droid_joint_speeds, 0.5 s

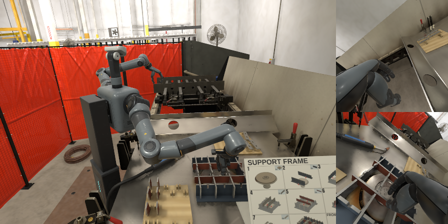R joints -30 55 46 94 94 -97 -73, 269 -616 114, -8 -4 -100, 62 78 -9, 13, tips 16 32 123, 25 61 124, 6 61 124, -13 40 66. L joints 74 100 -45 126 103 -69 28, 515 240 426, 0 -1 -100, -92 39 0, 45, tips 17 -16 123, 26 -78 125, 6 -77 125, -15 -78 121. Torso joints 807. Base. Camera -401 -1074 714, 58 75 -34, 78 -63 -5

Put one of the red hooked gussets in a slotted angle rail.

[-0.02, 0.05, 0.12, 0.04, 0.06, -0.09, 0.08, 0.87, 0.000, 0.000, 0.000, 0.000, 0.000, 0.000, 0.000, 0.000, 0.000, 0.000, 0.000, 0.000, 0.00, 0.00, 0.00, 0.00, 0.00, 0.00, 0.00, 0.53, 0.000, 0.000, 0.000, 0.000, 0.000, 0.000, 0.000, 0.000, 0.000, 0.000, 0.000, 0.000, 0.000, 0.000, 0.000, 0.000]
